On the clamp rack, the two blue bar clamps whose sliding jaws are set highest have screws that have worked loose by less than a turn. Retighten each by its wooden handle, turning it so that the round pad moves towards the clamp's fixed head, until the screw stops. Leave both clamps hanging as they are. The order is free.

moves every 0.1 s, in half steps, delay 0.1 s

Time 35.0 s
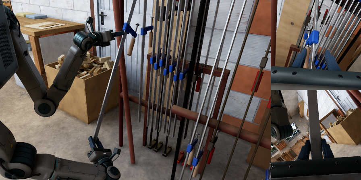C528 R458669442453479586565557550029e410633371 L489557514569498572568470433047e401632458

L519530529508470522500
L518528524511470522500
L513520518510474521500
L509512511509482516460
L502504506505490509460
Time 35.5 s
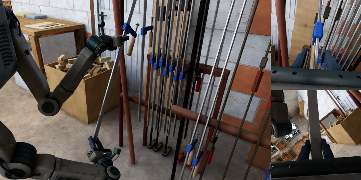C528 R458669442453479586565557550029e410633371 L493563520554503584584485447047e407630457

L498500501503496503460
L497498500
L499498498500500500469
hold
hold
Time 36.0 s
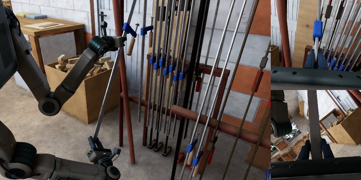C528 R458669442453479586565557550029e410633371 L494563520551503586585488449008e408629456

hold
hold
hold
R499498498500500500500
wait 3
R496496498500500500540
R499496498500500500540
R499496498500500500540
R499496498500500500540
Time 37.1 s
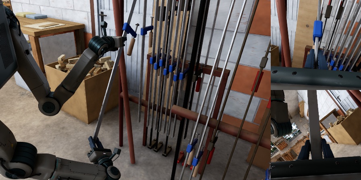C528 R458669442453478586565557550029e410633371 L494563520551503586585488449008e408629456

R499496498500500500538
R496498498
hold
R504500481499502498500 L492488491
R517506462
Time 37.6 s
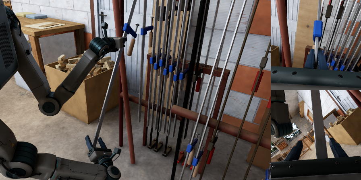C528 R458669442453479586565557550070e410633371 L494564521551503586586489450008e407629457

R528510443
R531512437
R523510449 L496498501502500499500
L495508512506502498500
R502498487 L497522531512504495500
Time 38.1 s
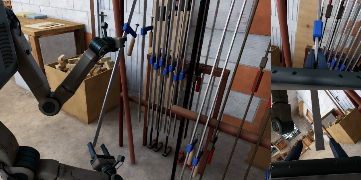C528 R463672433454479586565558549070e415633365 L494564521551503586586489450008e407629457

L499534551518504493500
L503542563522504492500
L506542569523504491500
L510540570523504491500
L511538569523504491500
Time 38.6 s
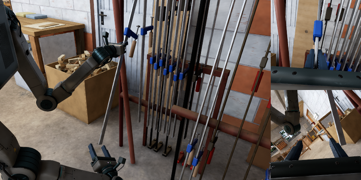C528 R464672431454479586566557549070e416633364 L496573533553489584584492446008e395634476

L515534571523504491500
L518532571523502491500
L522528573522502492500
L525526573521502490500
L529522575521502490500
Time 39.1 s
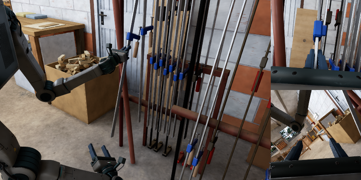C528 R464672432454480586566557549070e416633365 L500582549554470579582497443008e387632496

L532518575522500489500
L536516577521500488500
L541512576521500488500
L542510574520500486500
L545506572518500487500
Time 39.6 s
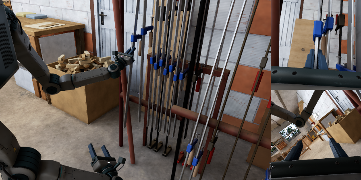C528 R464672431454479586566557549070e416633364 L508588566551452571581500442008e392627507

L539502561515500490500
L529498544509500492520
L516496525
hold
hold
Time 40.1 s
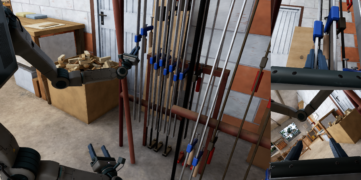C528 R463672431453479586566557549070e416633364 L514589576547440565581500442008e403621511

hold
L499498498500500500500
hold
hold
L497496497
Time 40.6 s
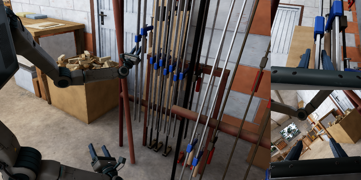C528 R464672431453479586566557549070e416633365 L516589579547440565581500442028e405620512

hold
hold
L497494497
hold
L495496494
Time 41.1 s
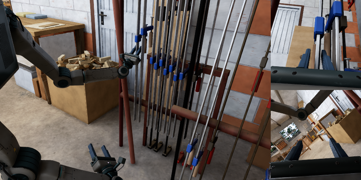C528 R464672431454479586566557549070e416633364 L516589579547440565581500442028e405620512

L492498488
L489498481
R499500498 L481496471
R497500500 L477496464
L475496461
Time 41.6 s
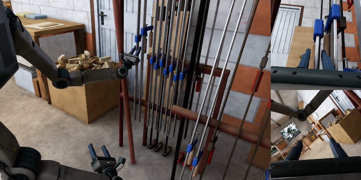C528 R464672431454479586566557549070e416633365 L515590576547441565581500442028e403621511

R500498500 L474496459
R500500500 L472496461
R501502502501498502500 L471496459
R500506503 L475490458
R501508504501498502500 L487486453
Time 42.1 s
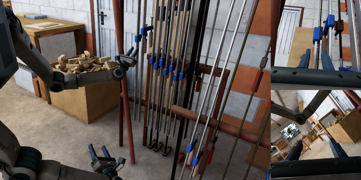C528 R464673432453479586565558549070e417632365 L509590568547441565581500441028e396625508

R498508504501498502500 L510478447
R498506501 L529476444
L534476450
R499500498 L527482461
L513488476
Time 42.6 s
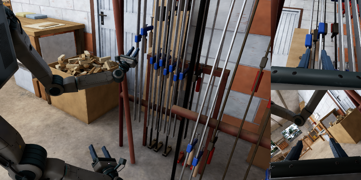C528 R464674433452478585564558551070e422630366 L511586558547441565581500442028e398627501

hold
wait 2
L499496498
hold
hold
L510498515
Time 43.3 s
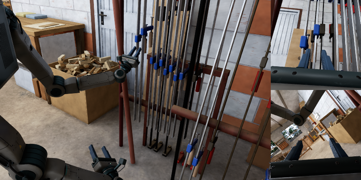C528 R464675433452478585564558551070e422630366 L513585555547440565581500442028e400627499

L521500532
L532502547
L537504553
L538506554
L537506553498500501500
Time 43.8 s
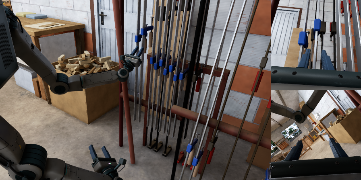C528 R464675433452478585564558551070e421630366 L518586562547440565581500442028e405624502

L530504545
L524500535
L514498520
hold
hold
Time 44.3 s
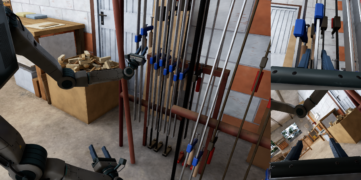C528 R464675433452478585564558551070e421630366 L525588571547441565581500442028e413618506

L497496497500500500472
hold
hold
hold
hold
hold
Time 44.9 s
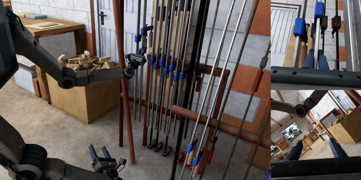C528 R464675433452478585564558551070e421630366 L525588572547441566581500442008e413618506

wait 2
R499498498 L491494486497500503500
R500498500500500497500 L481494471494500505500
R500498500 L467490452486500509500
R501498502 L456486432482500513500
R501500502499500496500 L450482422479500512500
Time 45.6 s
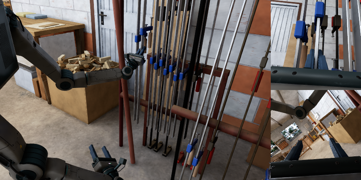C528 R464675433452478585564557551070e422630366 L523588568549445568581500442008e409621505

R501500502 L450476416479500512500
R501500502 L453472417481500511500
R503500500499500498500 L456468417481500511500
R503500500497500497500 L457464416481500508500
R503500500 L459458417481500508500
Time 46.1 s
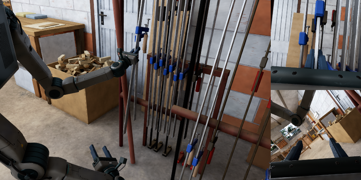C528 R465675434452480585565556550070e423630367 L513584552554464577582498442008e398629495

R501500502499502496500 L460454416481498508500
R501500502 L463450416481498508500
R501500502499500496500 L466448416481496508500
L470444418480496507500
R501500502497500497500 L473442418480496507500
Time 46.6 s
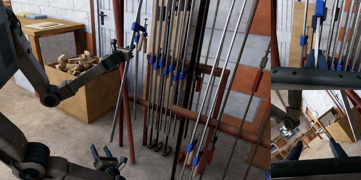C528 R466676435452482586567556549070e424629367 L505577535555483582582495444008e399633479

L477440420480496507500
R500498500 L480446433483496504500
R499498498500502497500 L486456449487498503500
L491470468
hold
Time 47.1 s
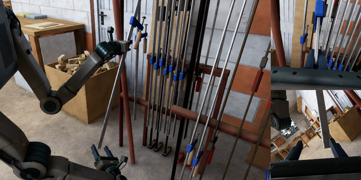C528 R466677435452484586568555548070e424629367 L501567521553500585584492447008e408629459

hold
hold
L494488492
hold
hold
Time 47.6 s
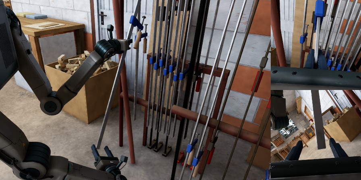C528 R466677435452484586569555548070e424629367 L501566520553502585584491447008e409628457

R499504517
R497510537
R487504553
R474496556
R470490549
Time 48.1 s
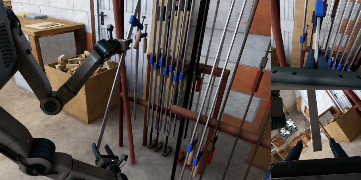C528 R466678440452484586568555548070e428627370 L501566520553502585584491447008e409628456

R474488538
R483490520
hold
hold
R497496497500500500460
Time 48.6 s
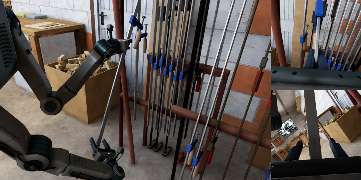C528 R462677448452484586569555548070e423628374 L501566520553502585584491447008e409628456

R497496497500500500460
R497494497500500500460
hold
R497496497500500500460
R497496497502500499470
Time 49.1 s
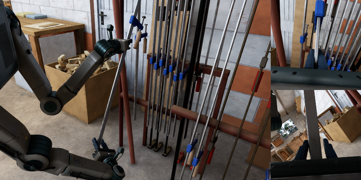C528 R462677448452484586568555548031e423628374 L501566520553501585584491447008e409628457

hold
hold
hold
R497496497498500501500
hold
hold
